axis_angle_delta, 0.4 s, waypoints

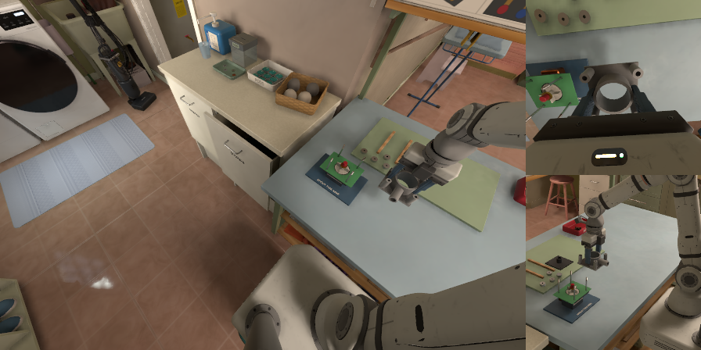R 465 85 140, 0 0 -100, 0 -100 0, 64. Base. Camera -27 197 626, 38 37 -85, 69 -72 0

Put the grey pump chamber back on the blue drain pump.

position: -1.1 8.7 4.3; rotation: -0.37 0.54 -0.76 0.5; gripper: 5.9
base: 0.0 0.0 0.0
